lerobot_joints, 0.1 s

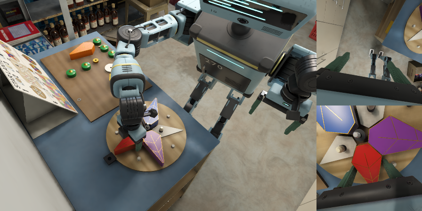R joints 127 18 -97 66 -85 86 60, 631 -116 34, 1 0 -100, 21 98 0, 76. L joints 157 57 -89 122 -58 105 -111, 377 251 238, 0 0 -100, 0 -100 0, 110. Torso joints 325. Base. Camera 934 151 784, -53 -30 -79, -59 80 9
{"right_j1.pos": 126.7, "right_j2.pos": 17.6, "right_j3.pos": -96.8, "right_j4.pos": 66.3, "right_j5.pos": -84.6, "right_j6.pos": 86.4, "right_j7.pos": 60.3, "right_grip.pos": 69, "left_j1.pos": 156.9, "left_j2.pos": 57.3, "left_j3.pos": -89.3, "left_j4.pos": 121.8, "left_j5.pos": -57.9, "left_j6.pos": 104.5, "left_j7.pos": -111.2, "left_grip.pos": 100, "t1.pos": 324.9, "forward.pos": 0.0, "left.pos": 0.0, "turn_left.pos": 0.0}

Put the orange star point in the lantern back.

{"right_j1.pos": 128.1, "right_j2.pos": 17.8, "right_j3.pos": -96.2, "right_j4.pos": 66.4, "right_j5.pos": -83.8, "right_j6.pos": 87.9, "right_j7.pos": 60.3, "right_grip.pos": 69, "left_j1.pos": 156.9, "left_j2.pos": 57.3, "left_j3.pos": -89.3, "left_j4.pos": 121.8, "left_j5.pos": -57.9, "left_j6.pos": 104.5, "left_j7.pos": -111.2, "left_grip.pos": 100, "t1.pos": 324.9, "forward.pos": -0.1, "left.pos": -0.2, "turn_left.pos": 0.0}
